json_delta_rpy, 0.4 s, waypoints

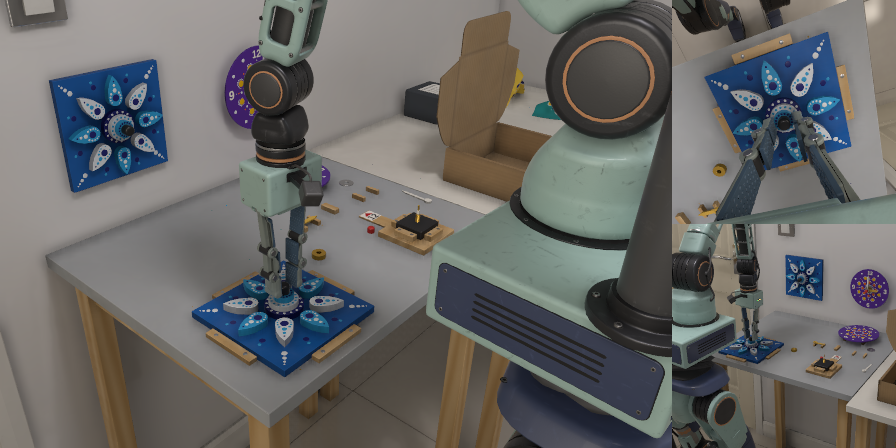R 394 86 68, 0 0 -100, 0 100 0, 26. Camera -173 578 562, 60 -64 -48, -72 -70 2

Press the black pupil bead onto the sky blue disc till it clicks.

{"arm": {"position": {"x": -0.2, "y": 0.0, "z": 0.1}, "rotation": {"roll": 0.0, "pitch": -0.1, "yaw": 0.0}, "grip": 0.07}}
